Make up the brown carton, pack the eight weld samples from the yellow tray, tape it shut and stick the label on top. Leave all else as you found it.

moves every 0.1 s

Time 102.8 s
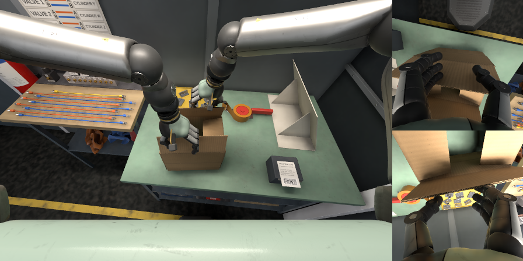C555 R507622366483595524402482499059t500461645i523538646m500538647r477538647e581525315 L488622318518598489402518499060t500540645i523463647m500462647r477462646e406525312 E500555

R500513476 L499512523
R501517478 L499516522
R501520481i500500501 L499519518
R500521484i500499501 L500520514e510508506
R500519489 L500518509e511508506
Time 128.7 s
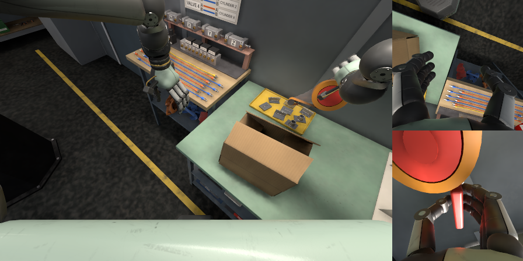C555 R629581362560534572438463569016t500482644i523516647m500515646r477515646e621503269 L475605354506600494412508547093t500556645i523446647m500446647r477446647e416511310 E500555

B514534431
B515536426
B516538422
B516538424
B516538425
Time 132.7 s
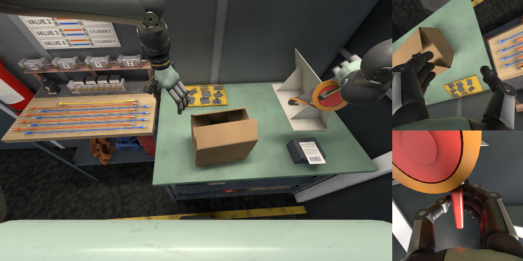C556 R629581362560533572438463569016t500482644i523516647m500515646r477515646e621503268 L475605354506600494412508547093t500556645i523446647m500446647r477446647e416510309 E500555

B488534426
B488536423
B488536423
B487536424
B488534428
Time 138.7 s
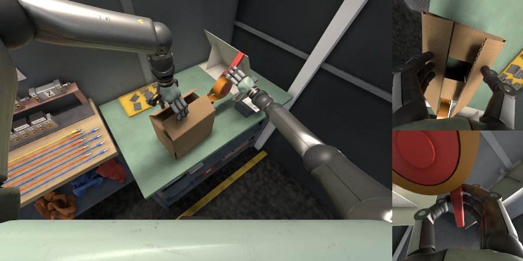C556 R543626426442486580452426453015t500482644i523515646m500515646r477516647e590607293 L473629362503600496421504561093t500556645i523446647m500446647r477445646e423524316 E500555

R491508490 L499527497r500501500
R492504492 L499520498r500502500e501521506
R495502496 L498514498t500500501
Lr500502501
hold
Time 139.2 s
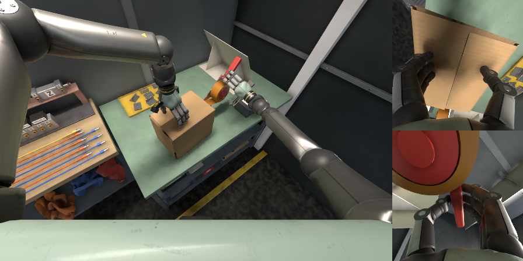C555 R540629424442486580452426453015t500482644i523515646m500515646r477516647e589609292 L473636363503600497420504560092t500555645i523446647m500446646r477445646e422530319 E500555

hold
hold
hold
R494495495499498502500 L498508498t500501500
R488491491497497505500
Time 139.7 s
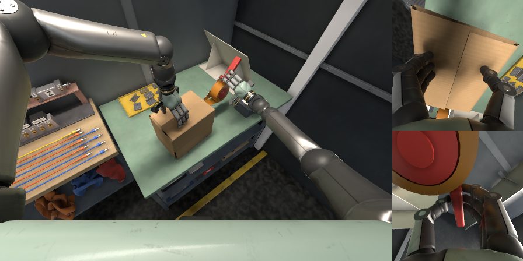C555 R540628424441486579453425452015t500482644i523515646m500515646r477516647e590609292 L473636363503600498420504560092t500555645i523446647m500446647r477446646e422530319 E500555

R486488490495495507500 Lr500501501
R486486491495494508500i500484493m500482492 L498508498t500501501
R489483494496496507500i500488495m500483493r500478491
R492480496
R494478497i500492497r500476490
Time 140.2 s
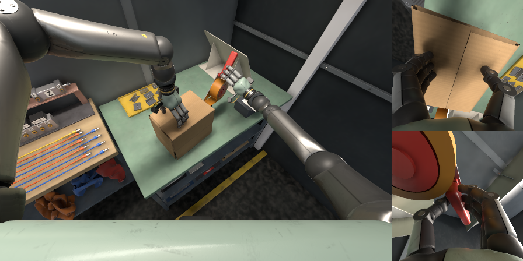C555 R536621421438485577462420453016t500480645i523509644m500514645r477519647e592609290 L473636363502600498420503560094t500557645i523446647m500446647r477447647e422529319 E500555

R495476497 Lr500499501
R495475498 Lt500499500
R495476498498499502500 Lr500498501
R498483499502502497500t500535481i500494498m500485494r500475490
R501491500506504492500
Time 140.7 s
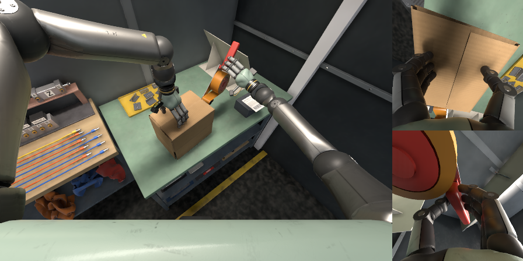C555 R536610421438485577459423452016t500480645i523510645m500514645r477518647e597607289 L473636363502600498420503560093t500556645i523446647m500446647r477447647e422530319 E500555

R500490498506504492500 Lt500499501r500497500
R499484496506503493500i500490496r500478491
R499481495506502493500t500534481i500488495 L499508497
R498478494506502493500e511491500
R492469489508501491500 Lr500497500
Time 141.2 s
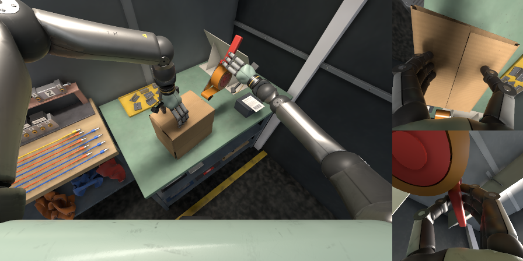C555 R536602419440485578445437445016t500481645i523512646m500514646r477516647e602605288 L473636363502600498420503560093t500556645i523446647m500446647r477447647e422530319 E500555

R485462486510500489500
R488472490507500493500 Lr500496500
R495490496
hold
Lr500496499
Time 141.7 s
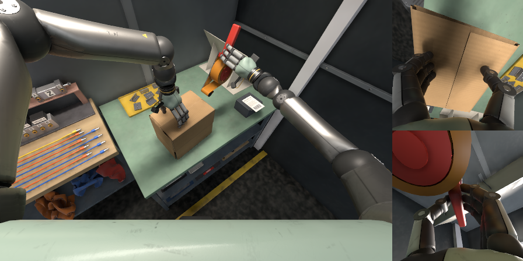C555 R532592415438484577439448440016t500481644i523513646m500515646r477516647e606601288 L473636363502600498420503560093t500556645i523446647m500446647r477447647e422530319 E500555

hold
Lr500495499
R498499500
R498499501 Lt500498500r500499500
L498508498r500502500
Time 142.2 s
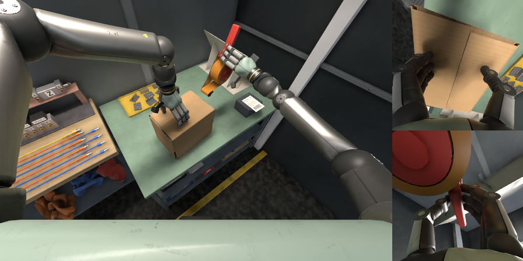C555 R532592415438484577439448440016t500481644i523513646m500515646r477516647e606601288 L473636363502600498420503560093t500556645i523446647m500446646r477443646e423530319 E500555

R499499500 Lr500503501
hold
Rm500483493r500478490 Lt500498501
R502504504498500502500 Lr500503500
R506512513494500506500 Lm500501500
R509518520492500509500 Lr500504500
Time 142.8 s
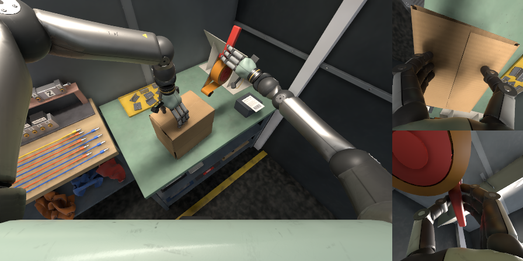C555 R534595418439484578441443442016t500481644i523513646m500515646r477516647e604602289 L473636363502600498420503560093t500556645i523446647m500446646r477444646e422530319 E500555

R509520521491500510500 Lm500501501r500503501
R508522517491500509500 Lr500503501
R507524512493500507500 Lr500504501
R507527508495500506500
R507527506495500505500
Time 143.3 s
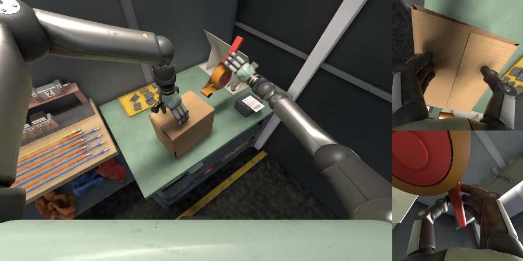C555 R539608426441486579451428451016t500481644i523513646m500515646r477516647e596604293 L473636363502600498420503560093t500556645i523446647m500446647r477445646e422530319 E500555

R505531505494500505500 Lr500504501
R503536503495500506500
R499538500496500505500 Lt500497502r500504501
R495532496
R491518493498500501500
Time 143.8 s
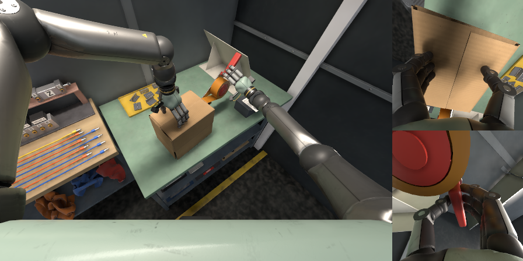C555 R540627427442487580457421456016t500481644i523513646m500514646r477517647e588607295 L473636363502600498420503560093t500557645i523446647m500446647r477445647e422530319 E500555

R488504491498498503500 Lt500496501r500504500
R487492491497497506500
R486488491495495508500i500488496r500477489
R487485492495495507500i500491496r500475488
R490482494496497505500i500494497m500484493r500473487 Lt500495500m500499500
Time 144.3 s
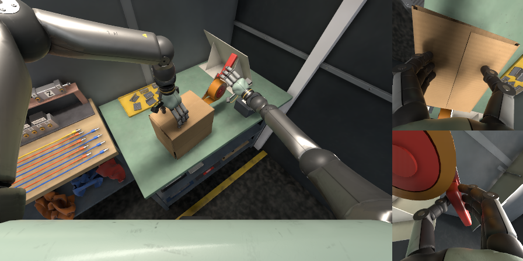C555 R535625423439486578465416458016t500480645i523509645m500514646r477520647e589609292 L473636363502600498420503560093t500557645i523446647m500446647r477446647e422529319 E500555

R492478496
R492477496i500496499m500485494r500471487
R493476496 Lr500503501
R494475497 Lm500499500
R495479498499500500500i500498499 Lt500495501
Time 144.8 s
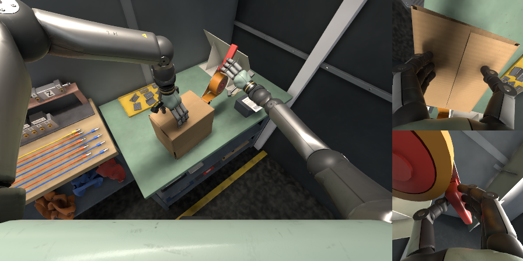C555 R535613423439486578466416458017t500479645i523508645m500514646r477520647e593608291 L473636363502600498420503560093t500556645i523446647m500446647r477446647e422529319 E500555

R498488499503502495500
R499492498506503493500
R499486496506503493500i500495499r500474488 Lt500494501
R499481495505502493500
R499480495505502493500i500491497
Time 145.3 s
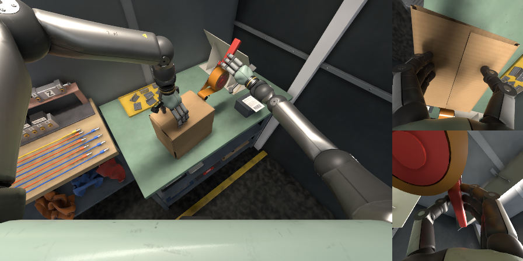C555 R535606422440486579452427451016t500481644i523513646m500515646r477517646e598606290 L473636363502600498420503560093t500556645i523446647m500446647r477446647e422530319 E500555

R495474492507502492500
R486463487510501490500
R484465486509500492500e512489501
R491482492504500496500e506493502
Lm500500499
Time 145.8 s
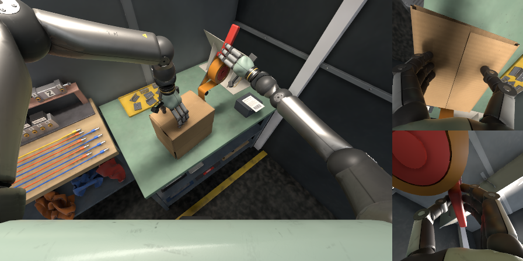C555 R531592417439485578442442443016t500481644i523512646m500515646r477517646e604602289 L473636363502600498420503560093t500556645i523446647m500445647r477445647e422530319 E500555

hold
hold
R489493482504499496500 Lm500500501
R478488465507499491500 Lm500500501
R475492465508499490500
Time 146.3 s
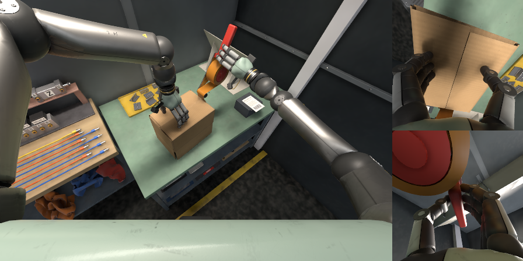C555 R526590409438485577439449440016t500481644i523513646m500515646r477517646e607603286 L473636363502600498420503560093t500556645i523446647m500445647r477445647e422530319 E500555

R477499474508499491500
R483508486506500493500i500489496m500483494
R490510493505500495500 Lr500505500
R495506497505500492500 Lm500501500
R498500499507501489500
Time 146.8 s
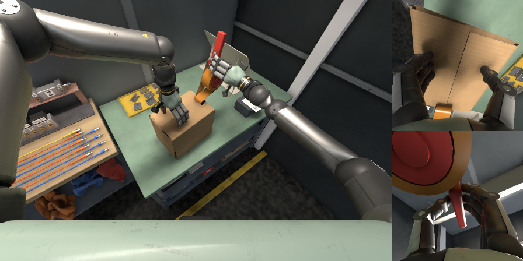C555 R519593402435485575432466435016t500482644i523514647m500515647r477517646e608604283 L473636363502600498420503560093t500556645i523446647m500445647r477446646e423530319 E500555

R500497500507501488500
R499500499505501489500i500487495m500482493 Lr500503501
R495499496503501494500i500485494m500482492
R489501491 Lr500501501
R482502485
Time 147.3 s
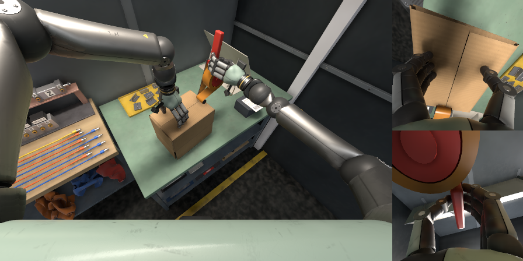C555 R517592400435488575428480434015t500483644i523515648m500516647r477516646e609602284 L473636364501600499420502560092t500555645i523446647m500446647r477448647e423530319 E500555

R478502481 Lt500496502
R475502478501500498500t500531483i500484493r500477489 Lr500500501
R475502478
R484501486 Lt500496501r500499500
R493501495
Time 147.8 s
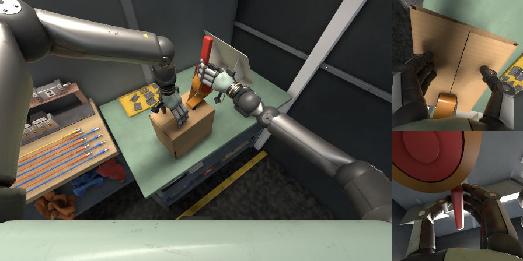C555 R507592390435488575427481434015t500483644i523516648m500516647r477516646e607606282 L473636364502600499420502560092t500555646i523446647m500446647r477448647e423530320 E500555

hold
Lr500499500
L499505497t500497500r500498500
R497501499 L499493497t500498500
R496501498 L496481499
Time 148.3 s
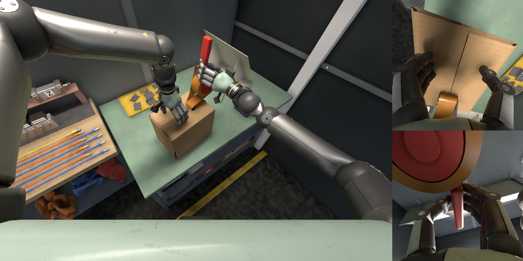C556 R506592390435488575428480434015t500483644i523516648m500516647r477515646e607606281 L473634363502600497421503561090t500553645i523446647m500446647r477446647e423529318 E500555

R496500496i500482492m500481492r500478490 L484476507496496496500t500501500
R498499496 L469482513494492495500t500502500
L458492519492489494500
L453500523491488494500
L454507523491488495500
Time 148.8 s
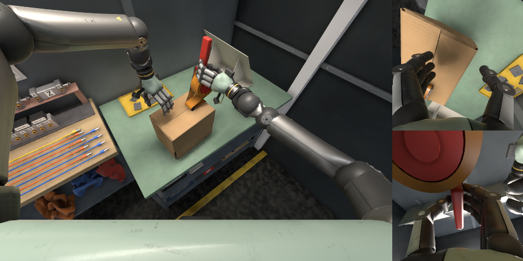C555 R506592389435488575427481434015t500483644i523516647m500516647r477515646e607606281 L455629373513598486412518545091t500555646i523446647m500446647r477446647e416530317 E500555

L460512520492489496500
L475518512495493497500
R499500497 L490523504
R494500493 L498522498
R488500487 L500518497
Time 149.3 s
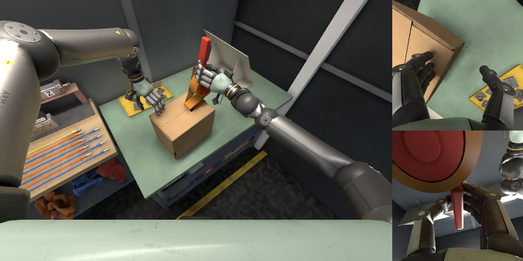C556 R504592387435488575427481434015t500483644i523516647m500516647r477515646e607606281 L445639377518596481410524536091t500555646i523446647m500446647r477444646e418540320 E500555

R481500481 L500510498
R476501477 Lr500503501
R474501477e491508501 Lt500501499r500506501
R474501478 Lr500507501
R475501477 Lr500508501
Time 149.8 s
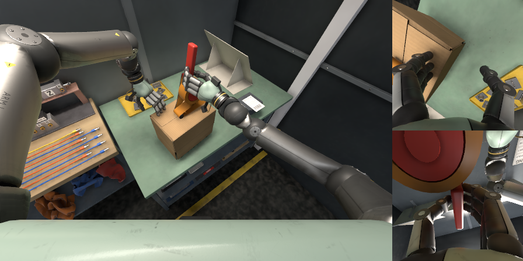C555 R491592376435488575427481434015t500482644i523516647m500516647r477515646e603611281 L445640378520596481411526536093t500555645i523446647m500445646r477441645e418541320 E500555

R474501475 Lr500509502
R474501475 Lr500510502
R473501475 Lr500511502
R474501476 Lr500512502
R477500479500499500500
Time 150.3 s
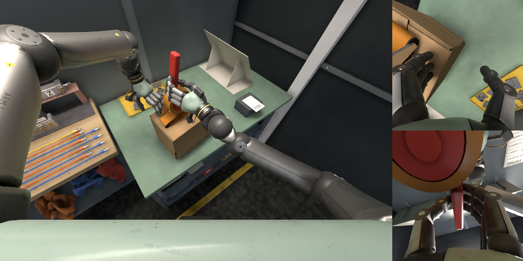C555 R478592363435488575428480434015t500483644i523516647m500516647r477515646e594618279 L446640378520596481411526537093t500556645i523446647m500446646r477441645e418541320 E500555

R482494483498498506500t500531484i500481492r500479491 Lr500513502
R485488486497498510500 Lr500514502
R481482481501498504500 Lr500515502
R474481475507499494500 Lr500516503
R468489470511500489500
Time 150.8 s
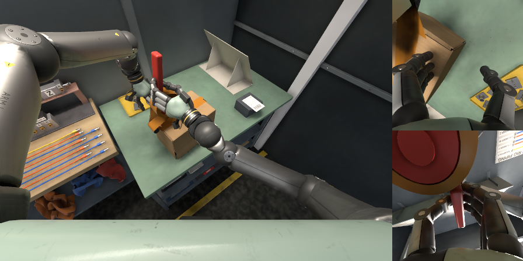C555 R466586352433484573430481431016t500482644i523515647m500515647r477516647e585623278 L446639378521596481411526537092t500556645i523446647m500446647r477443646e418541320 E500555

R466500469512500487500 Lr500516503
R468509469513500487500 Lr500516502
R471513471514500486500 Lr500517502
R474515474514500486500
R476514477513500486500e485502500 Lr500517502
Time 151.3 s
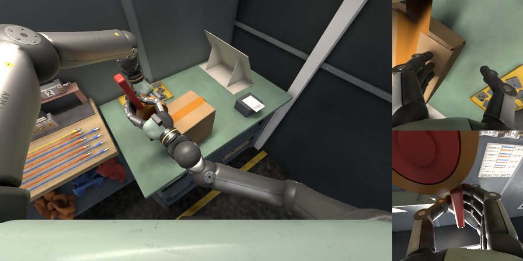C555 R450592337429484569429516431016t500482644i523515647m500515647r477516647e573628275 L446639378521596481411527537092t500556645i523446647m500446647r477444647e418541320 E500555

R477513478513500486500e486501501 Lr500518501
R478510479514500486500e486501501
R479510479514500485500e486502501
R479510480514500485500e485501501
R481512481513500486500e487501502
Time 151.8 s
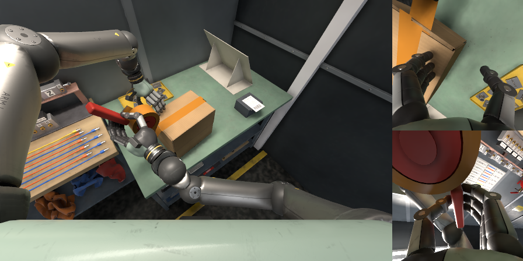C555 R438599326426487566438550440015t500482644i523515647m500516647r477516646e565629275 L446639378521596481411527537092t500556645i523446647m500446647r477446646e418542320 E500555

R482513483513500486500 Lr500517502
R483515484514500485500
R485515485513500486500
R488515487511500488500t500530484m500480491r500478490
R491513491509500491500
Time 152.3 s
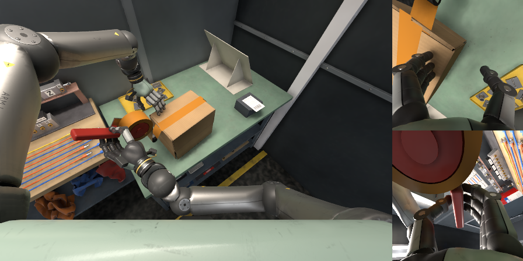C555 R429607318423491563453575454015t500482644i523515647m500516647r477516646e559629275 L446639378521596481411527536092t500556645i523446647m500446647r477445647e418541320 E500555

R494511493508500492500
R495510493507500492500
R497505496505500495500
Lr500517501
hold
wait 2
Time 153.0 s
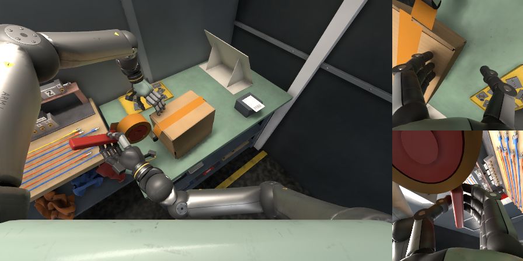C555 R427611316423492563459582460015t500482644i523515647m500516647r477516646e557629275 L446639378521596481411527536092t500556645i523446647m500446647r477446647e418541320 E500555

hold
R502499499
hold
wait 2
R502503502504500496500 L499507497
R504507504508500493500
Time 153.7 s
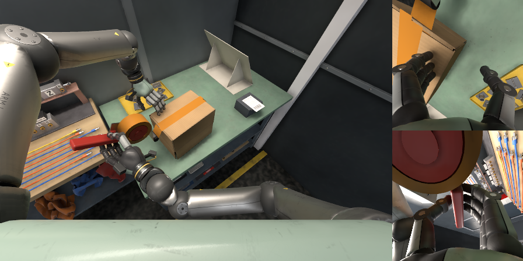C555 R428612316422492563461584462015t500482644i523515647m500516647r477516646e558629275 L446639378521596481411527536092t500556645i523446647m500446647r477446647e418541320 E500555

R506508505509500492500 L499508497
R506507506509501493500
R508502508510503493500
R510499508510503493500
R508506506507502495500t500529485i500478490r500480490 L499508497
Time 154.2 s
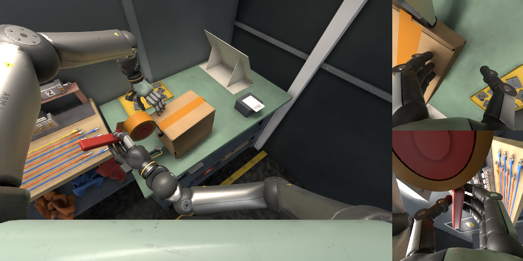C555 R431614320423492563471593477016t500483644i523519648m500516647r477513646e562628278 L446639378522596481411527536092t500556645i523446647m500446647r477446646e418542320 E500555

R505517504i500475488m500479490r500482491
R503524503
R502524502501501499500 Lr500517502
R499518499498500500500
R496508495494498502500
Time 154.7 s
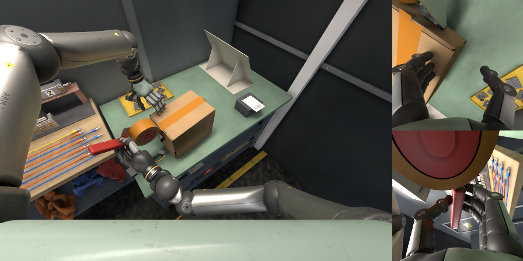C555 R431625320423491564470592476016t500483644i523519647m500516647r477513646e562629275 L446639378522596481411527536092t500556645i523446647m500446647r477445646e418542320 E500555

R495492494492497504500
R495476494492497506500 Lr500518502
R493460493492498508500e492497504
R492451491492500509500e486498503 L500506497
R493450492492500509500 L500495497
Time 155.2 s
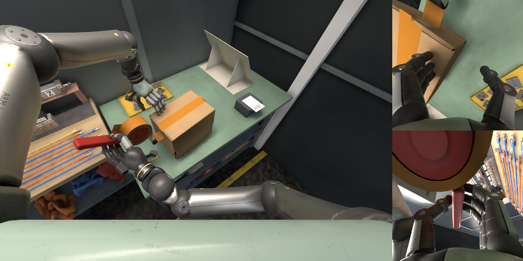C555 R427611316422491562459582460015t500483644i523518647m500516647r477514646e558629275 L446640378522596481411527536092t500556645i523446647m500446647r477446647e418542320 E500555

R496453495491500509500 L500481497
R500454498491500510500 L500465498
R502458498492500510500 L502458497r500493499
R503474498496500506500 L502471497r500486498
R502491498 L501490497r500486498
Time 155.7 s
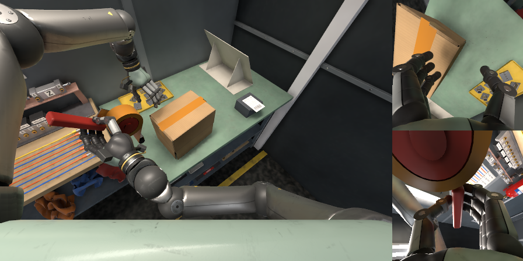C555 R427590315424488564447567448015t500483644i523518647m500516646r477514646e551629274 L446625377518597481410524536092t500556645i523446647m500446647r477455648e418532318 E500555

Lr500491499
hold
hold
hold
R502498497 L503498497
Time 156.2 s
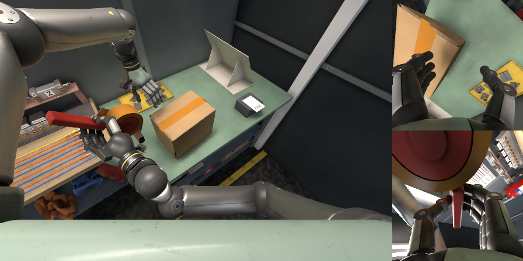C556 R427590315424488564446567448015t500483644i523518647m500516646r477514646e551629274 L446625377518597481410524536092t500555645i523446647m500446647r477446647e419532318 E500555

R502498497 L503498497
L503499497
hold
L501499498
R501498498
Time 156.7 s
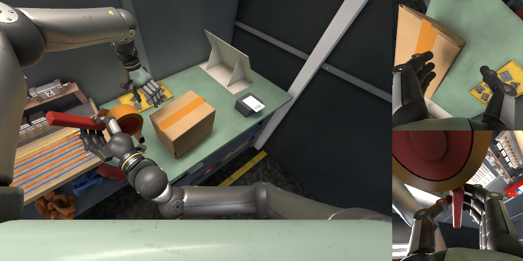C556 R427590315424488564446567448015t500483644i523518647m500516646r477514646e551629274 L446625377518597481410524536092t500555645i523446647m500446647r477446647e419532318 E500555

R505495502500500501500
R517485515497501504500
R528478529495502507500
R535478535494502509500
R537482534493501509500
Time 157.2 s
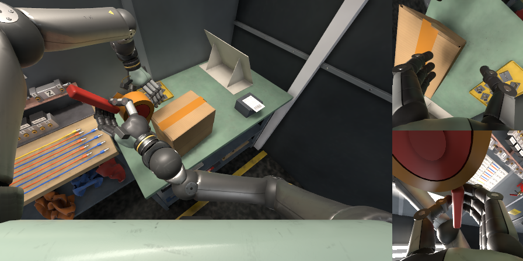C556 R439582328427485566438555444015t500483644i523517647m500516646r477514646e559627278 L446625377518597481410524536092t500555645i523446647m500446647r477446647e419532318 E500555

R538485533493500509500e536488516
R539487533492500510500e538486515
R540487534492500510500e538485513
R540488531492500508500e537484509
R543490526493501506500e539484505
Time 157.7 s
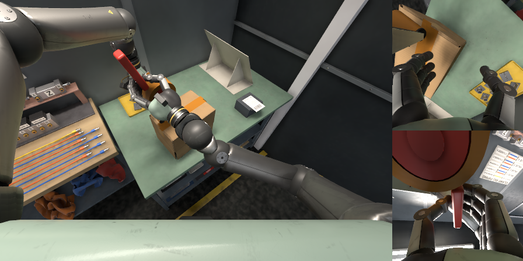C556 R460576346429484569431534437015t500482644i523517646m500515646r477514646e579620284 L446625377518597481410524536092t500555645i523446647m500446647r477446647e418532318 E500555

R546491518493502504500e540484500
R550492510493504502500e544483495
R552493503494504501500e546480492
R552495500495504499500e549476489
R552495500495504498500e550471487
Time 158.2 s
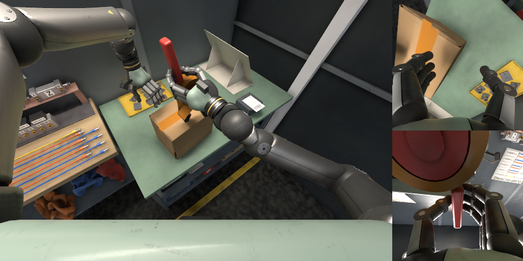C556 R487573350434492575426524438015t500482644i523517646m500515646r477514646e603610280 L446625377518597481410524536092t500555645i523446647m500446647r477446647e418532318 E500555

R553494501494504499500e550465484
R553495501494505499500e550459481
R552495500494505499500t500529486i500478491r500482492
R552494500494504499500
R552495500494504498500
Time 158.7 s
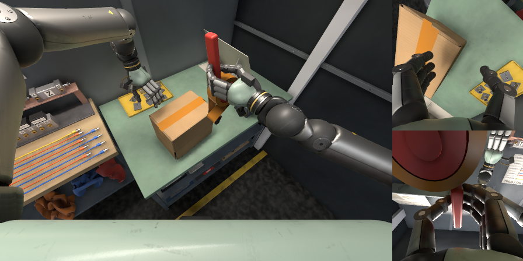C556 R516572351440502580421518441016t500482644i523516646m500515646r477514646e629588268 L446625377518597481410524536092t500555645i523446647m500446647r477446647e418532318 E500555

R553495500494504498500
R552495500494504499500
R551495501494504499500t500531485i500479491
R552495501494505498500
R552495500494505498500
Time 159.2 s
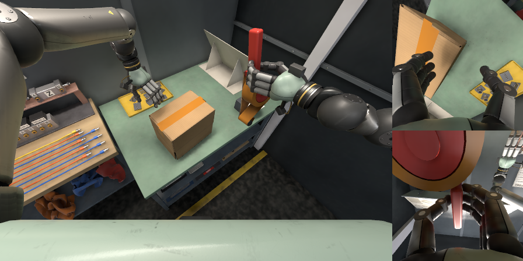C556 R545570352447513584417513446016t500481645i523516646m500515646r477513646e643557246 L446625377517597481410524536092t500555645i523446647m500446647r477446647e418532318 E500555

R553495500494504498500
R552494500494504499500
R551494500494504499500
R552495501494505498500e493472473
R552495501494505498500
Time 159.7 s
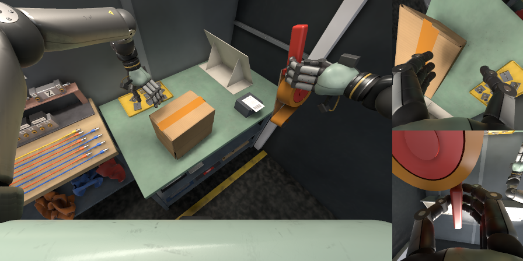C555 R574568353454524585413508451016t500481645i523516646m500514646r477513645e641532227 L446625377517597481410524536092t500555645i523446647m500446647r477446647e418532318 E500555

R546495500495504498500
R524496499
R506498499
Rt500532483m500482492r500484493
hold
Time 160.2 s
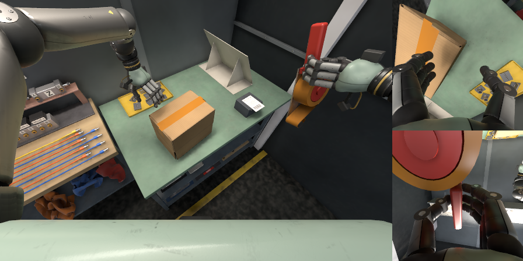C555 R584568354456528586412507453016t500481645i523515646m500514646r477513645e639527221 L446624377517597481410524536092t500555645i523446647m500446647r477446647e418532318 E500555

R498498498499500500500
hold
B501498503
B502494511
B505488521
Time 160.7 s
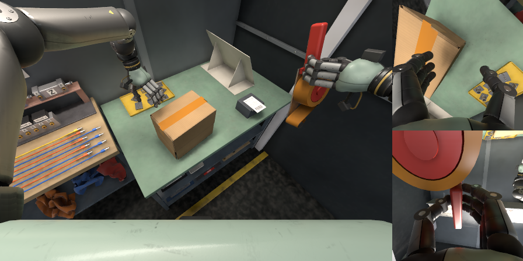C555 R584568354456528585412507453016t500481645i523515646m500514646r477513645e639527220 L446624377518597481410524536092t500555645i523446647m500446647r477446647e419532319 E500555

B507482531
B510477541
B512472550
B515468557
R499498498 B516464564
